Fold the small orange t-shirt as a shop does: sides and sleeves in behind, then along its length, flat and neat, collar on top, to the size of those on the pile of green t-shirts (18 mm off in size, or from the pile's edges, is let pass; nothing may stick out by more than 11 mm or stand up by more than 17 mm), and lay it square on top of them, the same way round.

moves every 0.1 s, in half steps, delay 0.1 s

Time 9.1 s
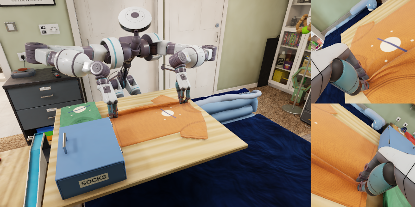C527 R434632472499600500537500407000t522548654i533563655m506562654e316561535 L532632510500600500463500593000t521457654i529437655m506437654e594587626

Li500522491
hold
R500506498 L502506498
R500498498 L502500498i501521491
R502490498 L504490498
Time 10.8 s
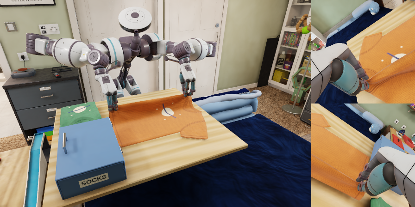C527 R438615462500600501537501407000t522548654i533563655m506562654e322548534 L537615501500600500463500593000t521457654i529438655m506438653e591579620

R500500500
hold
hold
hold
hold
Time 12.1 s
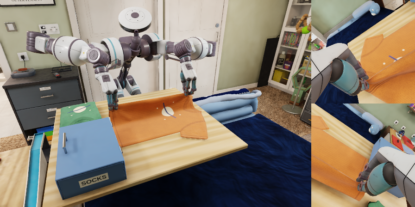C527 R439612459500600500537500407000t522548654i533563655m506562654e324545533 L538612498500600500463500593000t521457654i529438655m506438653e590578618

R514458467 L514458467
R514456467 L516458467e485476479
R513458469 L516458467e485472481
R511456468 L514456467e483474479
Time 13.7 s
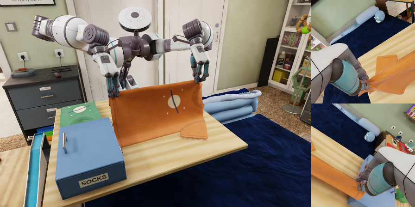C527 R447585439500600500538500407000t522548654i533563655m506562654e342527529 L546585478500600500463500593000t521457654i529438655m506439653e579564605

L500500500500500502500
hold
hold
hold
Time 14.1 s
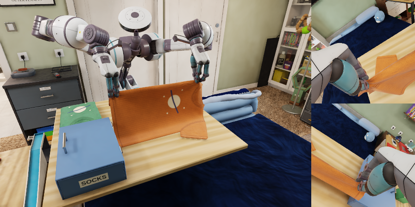C527 R447585439500600500538500407000t522548654i533563655m506562654e342527529 L546585478499600500463500593000t521457654i529438655m506439653e579564605

hold
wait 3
R500504500498500500500 L500504500498500498500
R500508500496500500500 L500510502496500498500
R498516502494502498500 L500518504494500498500
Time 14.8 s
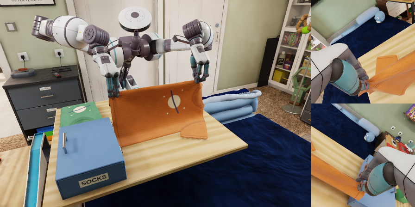C527 R447586439500600499538499407000t522548654i533563655m506562654e342527529 L546586478500600499463501593000t521457654i529438655m506439653e579564605

R498524504490502496500 L498522504490500498500
R496528506488500495500 L496528508488500495500
R496530510486500495500 L496530510486500493500
R495530512484500493500 L495530512486500493500e521518525
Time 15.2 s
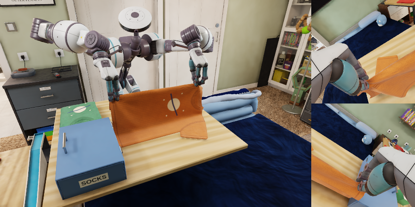C527 R447591439503600492537491408000t522548654i533563655m506562654e338530530 L546591478503600492463509592000t521457654i529438655m506439653e582568608

R495528516484500493500 L493526514486500495500e521514527
R493522520488500495500 L491520520486500495500
R491518526490500496500 L489518528490500496500
R486516533492500496500 L488516534492500498500
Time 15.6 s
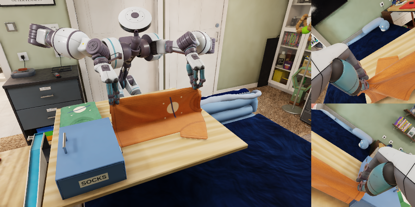C527 R446596442507598482536481409000t522548654i533563655m506562654e331537532 L544596481507598481463520591000t521457654i529438655m506439653e586572613

R484516537492500498500 L484518537492500498500
R484518537494500498500 L484518537494500498500
R486520537496500498500 L486520535496500498500
R486524535 L488522534e513508523
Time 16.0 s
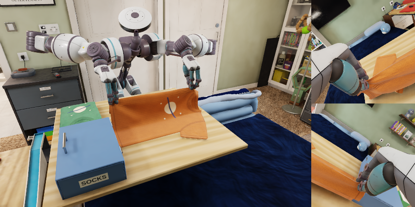C527 R443599450509597476536475410000t522548654i533563655m506562654e323545534 L542599489509597476464525590000t521457654i529437655m506439653e590575619

R488526534 L486526533e513508523
R487528531 L486528533e509510516
R487530531 L486530533e509514516
R487532531 L487530531e509514516
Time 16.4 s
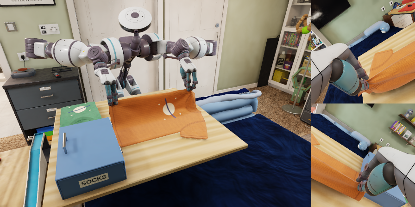C527 R440605457510597476536474410000t522548654i533563655m506562654e317554536 L539605496509597476464526589000t521457654i529437655m506439653e593578624

R489532532 L487530529e507514514
R489532528 L489532528e507516514
R491526524 L491528524e507514514
R493520518 L493520518
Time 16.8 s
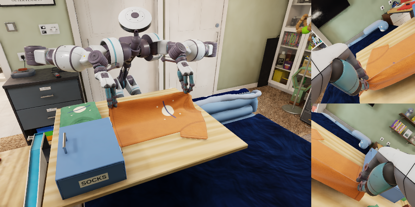C527 R437611463510597476536474410000t522548654i533563655m506562654e313565538 L536612502509597476464526589000t521457654i529437655m506439653e595581627

R496514510 L496512510
R498506504 L498506506
hold
hold
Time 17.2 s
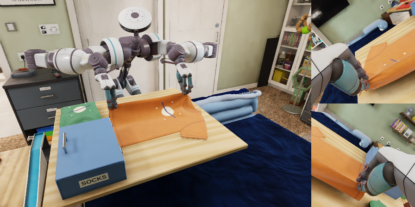C527 R437614465510597476536474410000t522548654i533563655m506562654e311571539 L535614504509597476464526590000t521457654i529437655m506439653e596583629

hold
hold
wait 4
R498506504 L500504502
R498510508 L500508506
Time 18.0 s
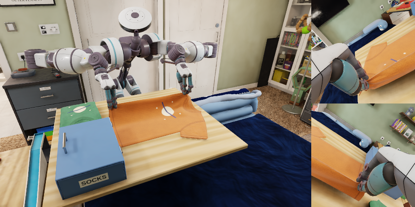C527 R437614465509597476536474410000t522548654i533563655m506562654e311570539 L535614504509597476464526590000t521457654i529437655m506439653e596583629

R495518514498500500500 L497516512
R493522518 L495522518
R489526522 L491524524
R489524526 L489522526
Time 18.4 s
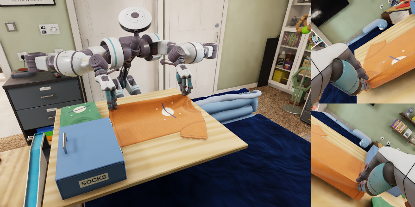C527 R436617468509596475536474410000t522548654i533563655m506562654e310577540 L535617506509597476464526590000t521457654i529437655m506439653e596585630

R489522530 L489520528e507506516
R489520530 L489520530e507504516
R487518531 L489518532e505506514
R487518531 L486520533e505510514
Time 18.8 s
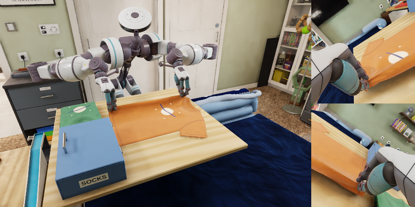C527 R433622473510596475536473410000t522548654i533563655m506562654e308594542 L532621512509597476464526589000t521457654i529437655m506439653e598586633

R487518531 L487518531e505508514
R487518531 L489516532e505508514
R487518531 L489516532e505508514
R487518531 L487516531e505508514
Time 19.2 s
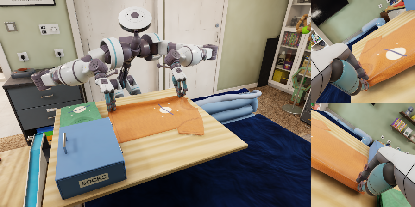C527 R431626480510596475536473411000t522548654i533563655m506562654e307609547 L530625519509597476464526589000t521457654i529437655m506439653e599589636

R489516530 L487516529
R489514526 L489516528
R491510520 L493512520
R495508514 L495506514
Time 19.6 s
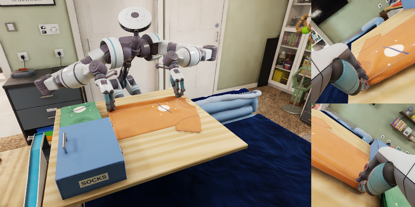C527 R428629486510596475536473411000t522548654i533563655m506562654e306618553 L527629525509597476464526589000t521457654i529437655m506439653e600591639

R498504506
L500502502
hold
hold
hold
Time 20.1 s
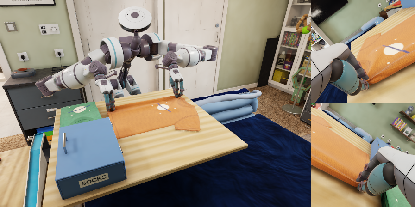C527 R427630488509596475536474411000t522548654i533563655m506562654e306621554 L526630527509597476464526590000t521457654i529437655m506439653e600591640

R500498500504500500500t503529488i496481492m500494496 L500500500504502500500t503471489i500519492m500504498
R500498500510500502500t501512494i497497498m500506499 L498500500506502500500t502486494i501503498m500493500
R500498498510500504500t501488499i500519501m500516500 L500500498508500502500t500508499i501482501m500483501
R500498496510500504500t503477500i503526500m501521501 L500500498510500502500t500520501i500473500m500478502
R500498498510500502500t502473501i501526499m500524501 L502498500510500502500t500524501i500474499m500483501
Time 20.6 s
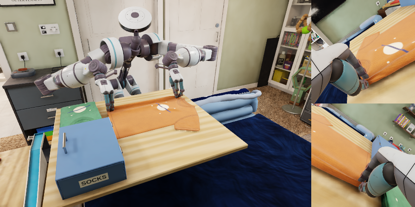C527 R427630488508598480536479409000t520548652i529568655m506568653e306617552 L526630527508598480464522591002t522455652i530433655m506432653e599590639

R500498500508500502500t500485500i500514498m500515500 L500498500508500504500t500514500i500485499m500485501
R500500500508500504500i500504499m500507500 L500498500508500504500t500504499i500496499
R500498500510500504500t500501500 L500498500510500502500
R500496498510500502500 L500498500510500502500i500501500e498484492
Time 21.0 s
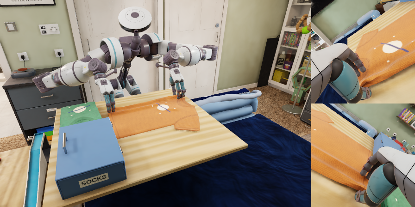C527 R427630489505599486537485408047t521524653i530592654m506591654e306611549 L526630527506599486464515592046t522476653i530408654m506411655e599589637

R500496500508500502500 L498498500508500504500
R500496500506500502500 L500494498506500502500
R502494500506500502500 L500490498506500502500
R500488500506500502500 L500488500
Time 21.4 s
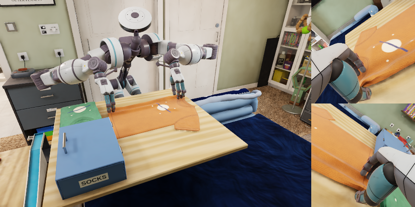C527 R427629489503600492537492407046t522525653i530591654m506591654e307606547 L526629528504600492463509593046t522476653i530409654m506409655e599587636

R500482500 L500484502504500502500
R500476500504500502500 L500478502504500502500
R500470500504500502500 L500470500506500502500
R502464496504500502500 L502464496
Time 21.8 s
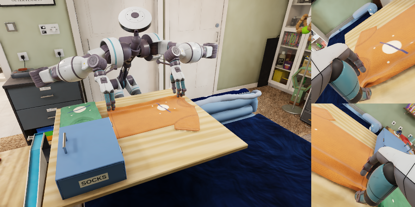C527 R427625489502600496537495407046t522525653i530591654m506591654e307600545 L526626528502600495463505593046t522476653i530409654m506409655e598585635

R502462492504500502500 L504462492504500500500e496472492
R505462488506500502500 L505462488504500502500e494470490
R507466486 L505466484504500502500
R505478488 L503480488
